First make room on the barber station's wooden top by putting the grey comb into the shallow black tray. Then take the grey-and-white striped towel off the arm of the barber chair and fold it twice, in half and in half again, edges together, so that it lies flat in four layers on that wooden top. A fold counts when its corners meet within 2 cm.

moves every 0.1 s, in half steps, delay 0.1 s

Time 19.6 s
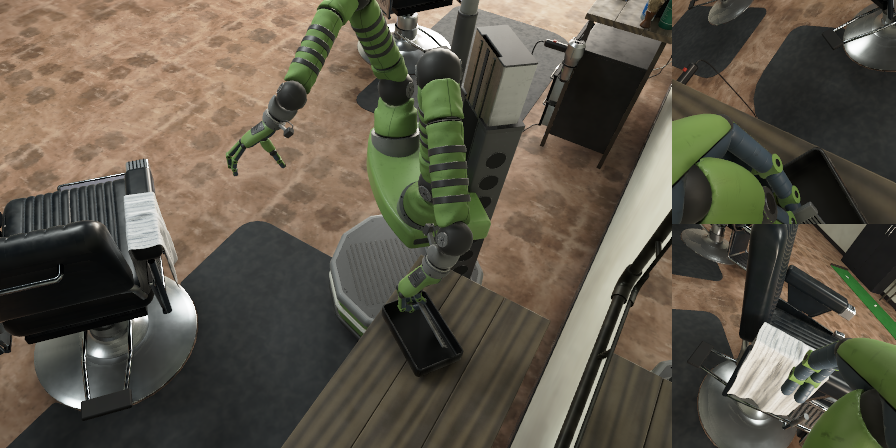C549 R449768539500600500402500481118t515472641i523610644m506610644e514679622 L557785436525596511588473539002t515470647i523454644m506452644e559671511

Lt504483499i497509496
hold
hold
L500532502e485502505
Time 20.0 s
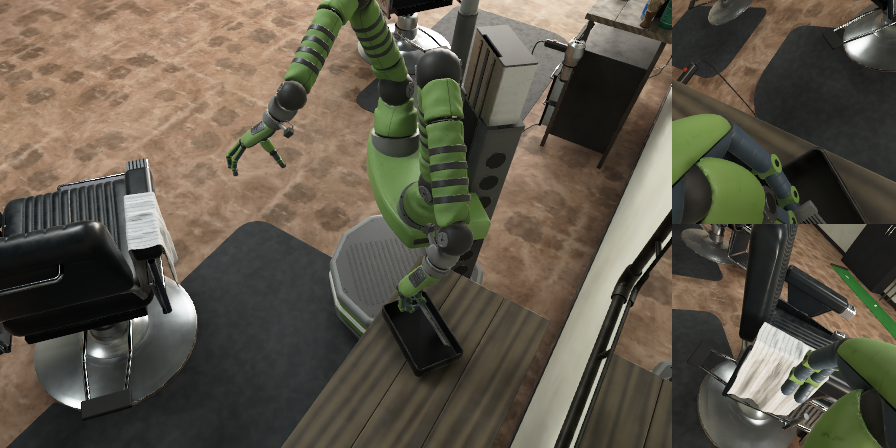C549 R449768539500600500402500481118t515472641i523610644m506610644e514679622 L557784436525596511588473539002t516470647i523453644m506453644e559671511

L501558506e478506490
L501572508e478508477
L501568504e482506477
L500560500e488506478
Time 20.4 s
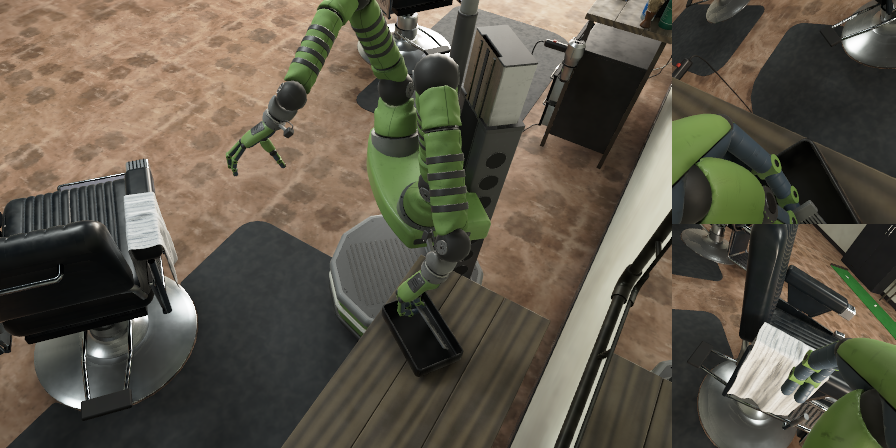C549 R449768539500600500402500481118t515472641i523610644m506610644e514678622 L558794438525596511588473539002t516470647i523453644m506453644e557672505

L500552500e499504480
L500536498
hold
hold
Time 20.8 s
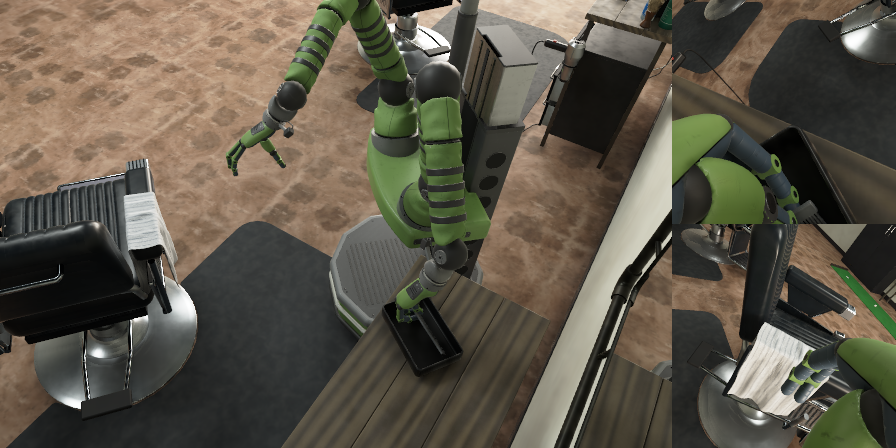C549 R449768539500600500402500481118t515472641i523610644m506610644e514678622 L558800438525596511588473539002t516470647i523453644m506453644e558673501

L497506496
hold
Lt502484499m500506497
Lt501492500i499505498m500503499
L497504494t501500500i500500501m499500500
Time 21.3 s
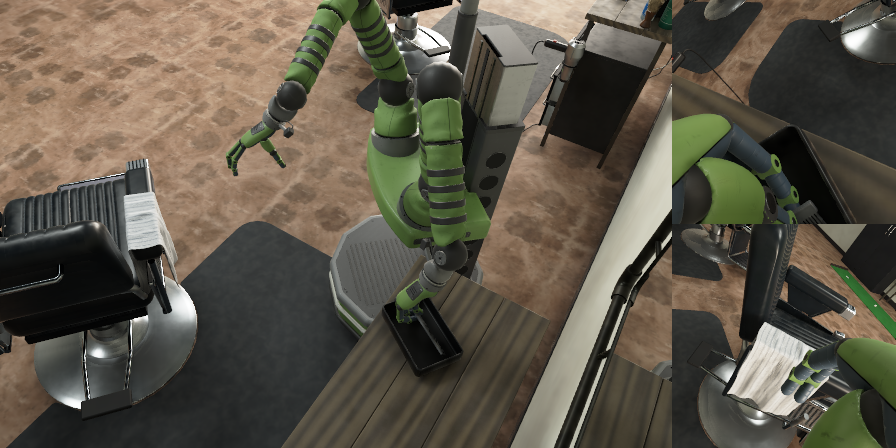C549 R449768539500600500402500481118t515472641i523610644m506610644e514678622 L558800438525596511588473539002t515470647i523453644m506453644e558673500

L497502494t500501500i500499500m500499500
L497502494t500501500i500498499m500498499
L497502494t500502500i500498499m500498499
L495500495t500503501i500497500m500497500
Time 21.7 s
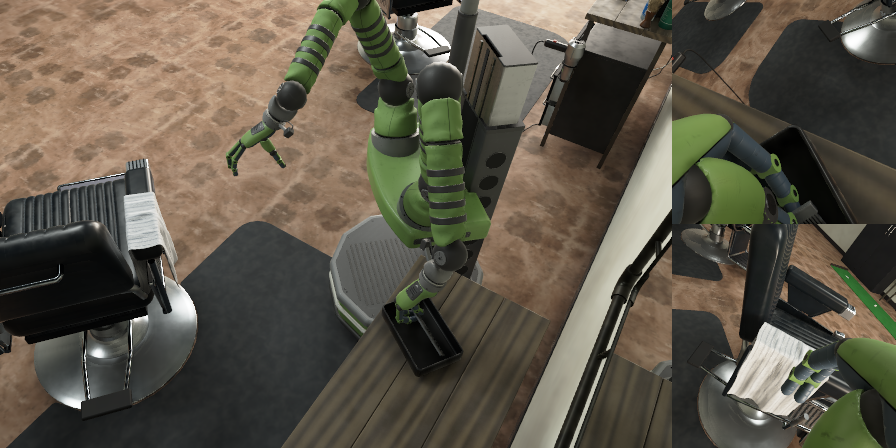C549 R449768539500600500402500481118t515472641i523610644m506610644e514678622 L558800438525596511588473539006t515472647i523451644m506451644e558673500

L495498497t500509500i500489500m500489500
L495496497t500512500i500486500m500486500
L495492497t500508499
L495490495t500503500
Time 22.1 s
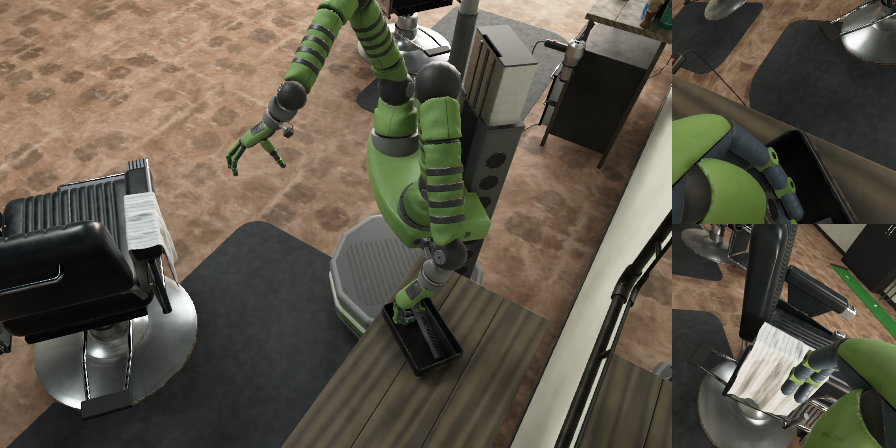C549 R449768539500600500402500481118t515472641i523610644m506610644e514678622 L557799438525596511588473539024t515480647i523441644m506440644e557673501

L499490482499500506500e488500514
L509498460493500517500t500499500e508502488
L518504438487498531500e530504462
L524510427482498538500e549506445
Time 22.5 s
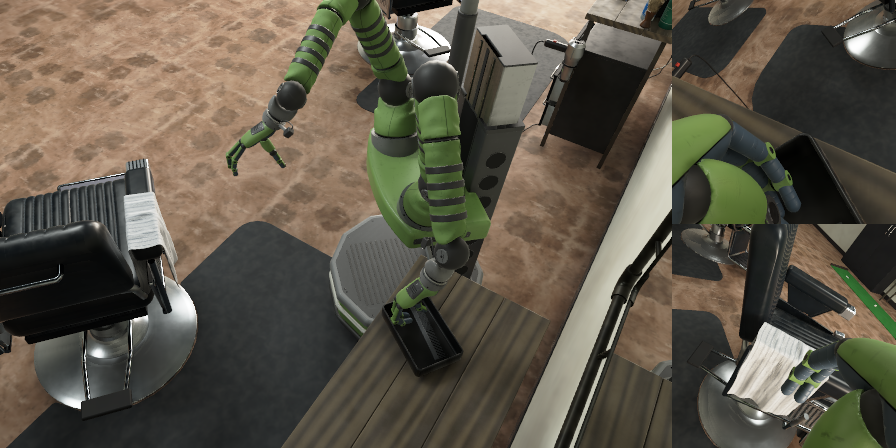C549 R449768539500600500402500481118t515472641i523610644m506610644e514678622 L557797435521597510589476539032t515483647i523436644m506435644e557673501

L525510421481498540500e562508436
L522512419481498540500e574512434
L513512425484498535500e575516442
L501514433490500524500e567516456
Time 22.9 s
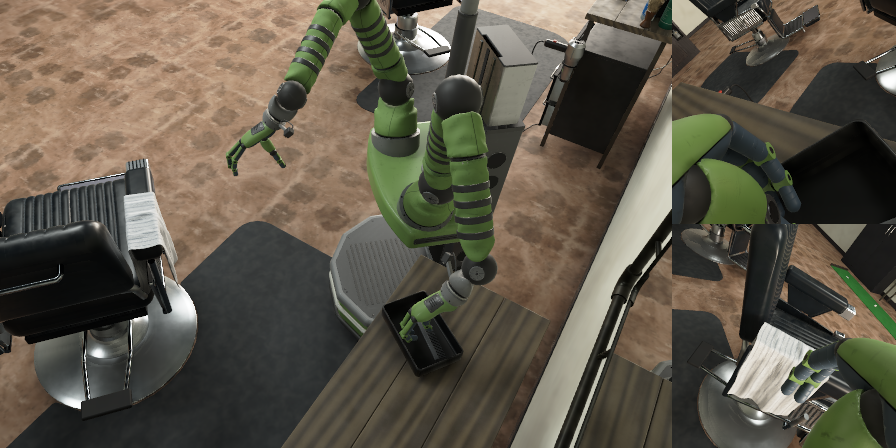C549 R449768539500600500402500481118t515472641i523610644m506610644e514678622 L560798420496600498591505541032t515483647i523436644m506435644e573676486

L491512449494500513500e547510476
hold
hold
L497506494
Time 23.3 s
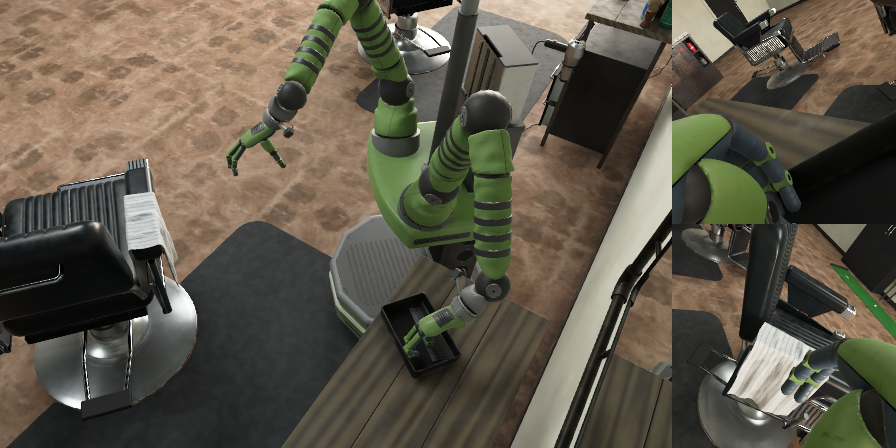C549 R449768539500600500402500481118t515472641i523610644m506610644e514679622 L559799413487599494590514541032t515483647i523436644m506436643e582678481

hold
hold
hold
hold
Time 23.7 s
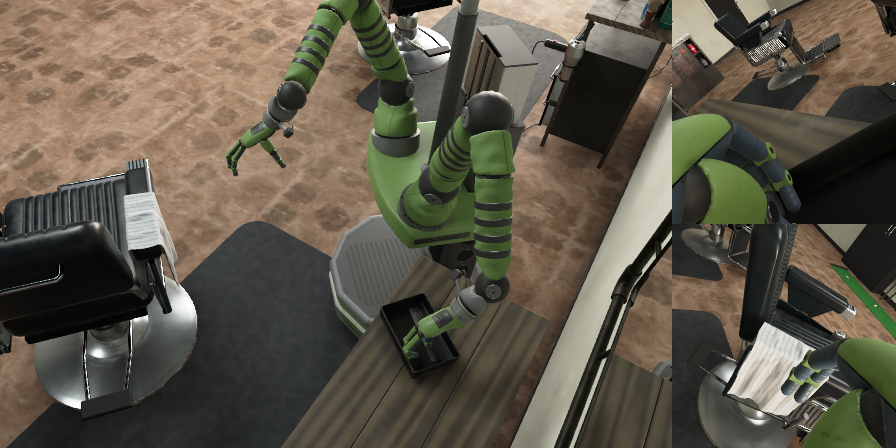C549 R449768539500600500402500481118t515472641i523610644m506610644e514679622 L559799412487599494590514541032t515483647i523436644m506436644e582678481

hold
L500508498
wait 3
L494504489
L491504481
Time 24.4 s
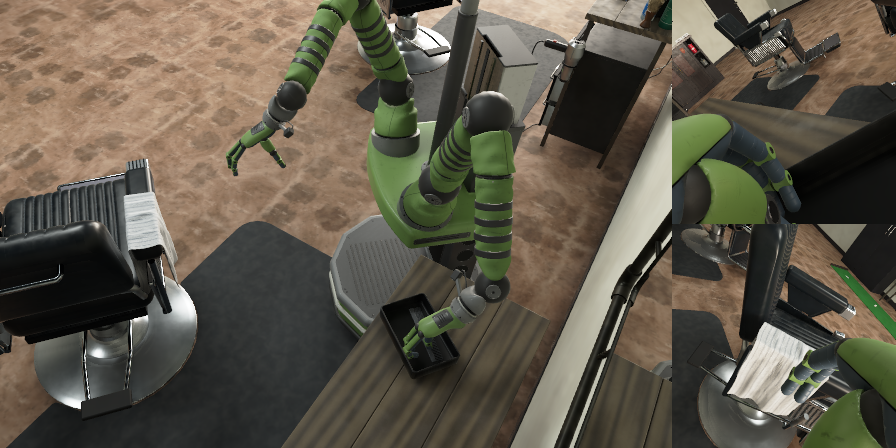C549 R449768539500600500402500481118t515472641i523610644m506610644e514679622 L559800413487599494590514541032t515483647i523436644m506436644e583678481

L485504474
L485506472
L485506474
L488506478
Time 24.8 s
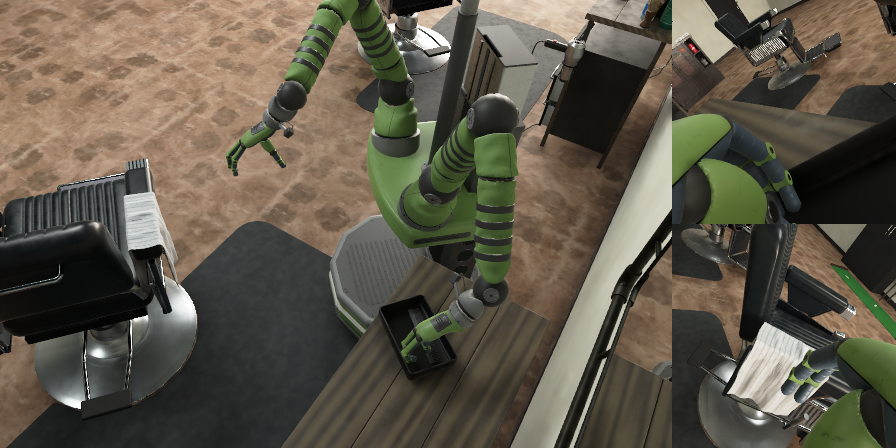C549 R449768539500600500402500481118t515472641i523610644m506610644e514679622 L558799409487599494590514541032t515483647i523436644m506436643e586679480

L491502485
L494498491
L497486496
L500472500
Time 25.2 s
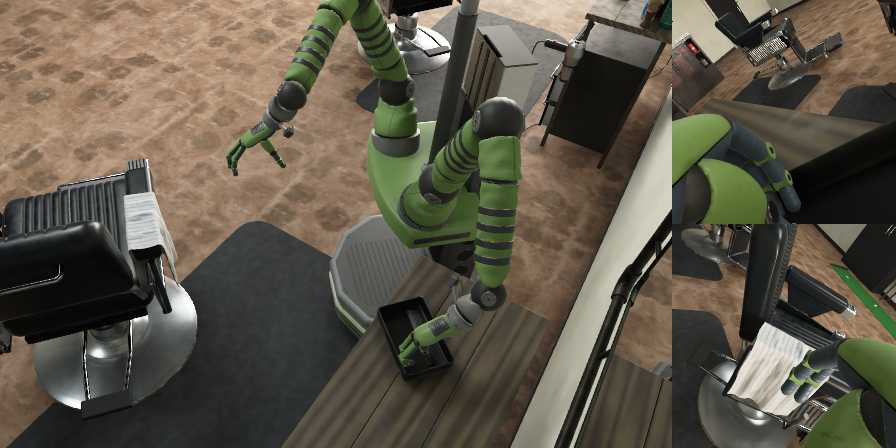C549 R449768539500600500402500481118t515472641i523610644m506610644e514679622 L556799407487599494590514541032t515483647i523436644m506436644e588679479

L502450500
L500430500
L500418498e380482555
L497416496e394488553
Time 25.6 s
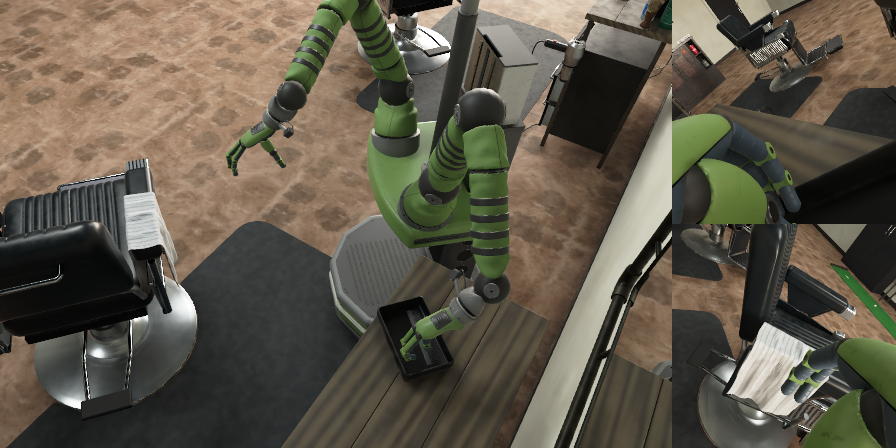C549 R449768539500600500402500481118t515472641i523610644m506610644e514679622 L556791408487599494590514541032t515483647i523436644m506436644e576676483

L499432496e420494544
L497452496e443496532
L497476496e465498522
L499492496
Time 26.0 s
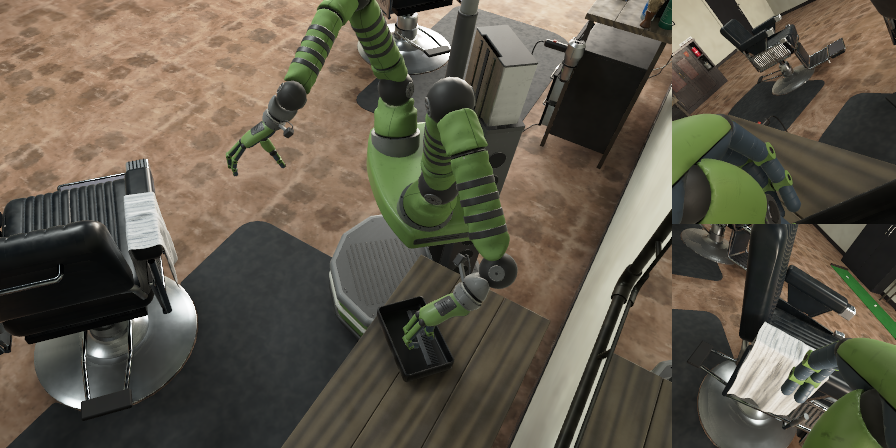C549 R449768539500600500402500481118t515472641i523610644m506610644e514678622 L556777408487599494590514541032t515483647i523436644m506436644e562675490

hold
L499504496
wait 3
L496506499502500498500
L494508501502502498500
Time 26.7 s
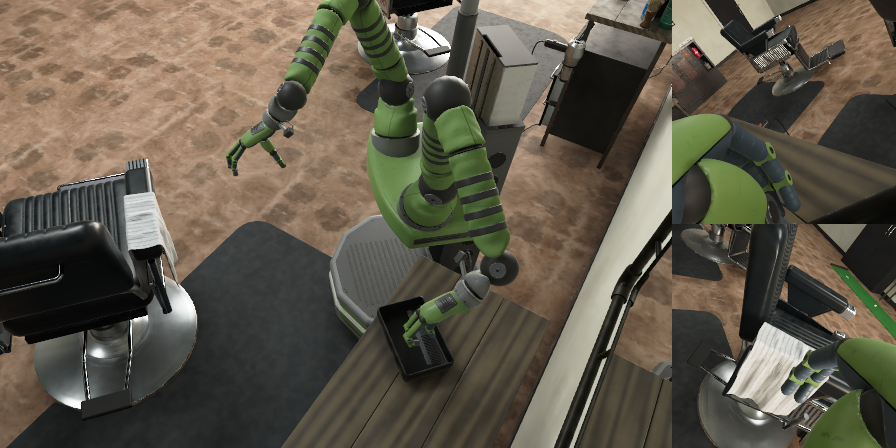C549 R449768539500600500402500481118t515472641i523610644m506610644e514679622 L556776408487599494590514541032t515483647i523436644m506436644e561675490

L490510504504504497500
L487512506505508495500
L483514509507510495500
L480516512509512492500
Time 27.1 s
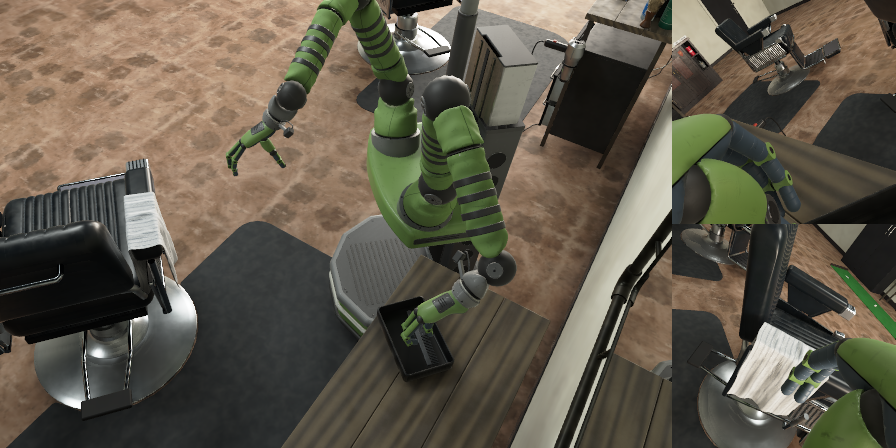C549 R449768539500600500402500481118t515472641i523610644m506610644e514679622 L555776409489599496591512539032t515483647i523436644m506436644e561675491

L476518514511512492500
L473520519512514490500
L472522523514516487500
L470524526516518485500e470504505
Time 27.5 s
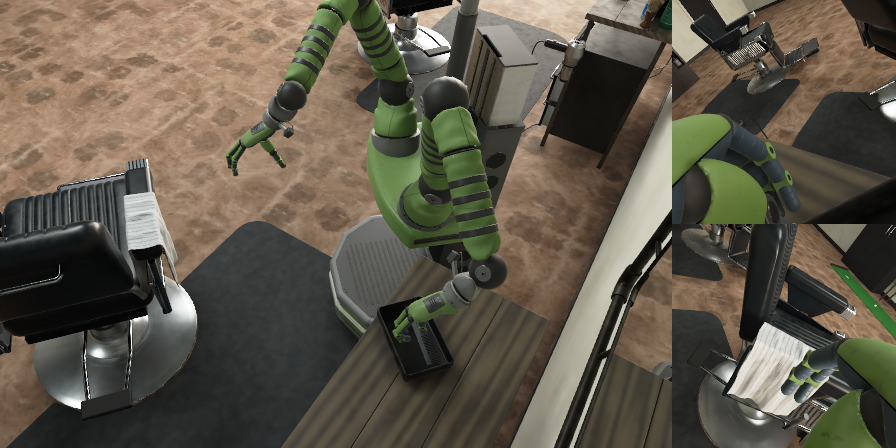C549 R449768539500600500402500481118t515472641i523610644m506610644e514679622 L552779412493600502594506533032t515483647i523436644m506436644e560675490

L470524528516520485500
L470524528517522483500
L471526529517524481500
L471526531518524477500
